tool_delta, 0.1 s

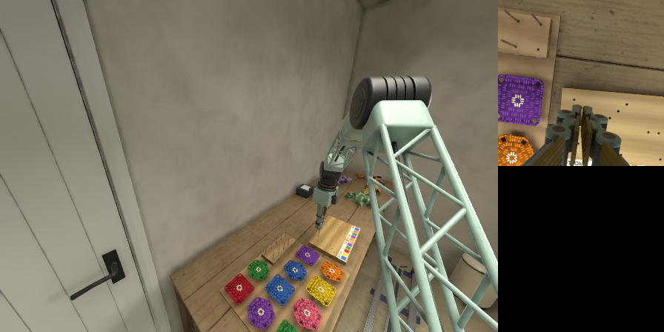R 398 640 771, -2 100 0, 72 1 70, 2. Base. Camera 776, 0 34 94, 100 0 0

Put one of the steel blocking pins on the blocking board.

R497502521498499500498 B500500500
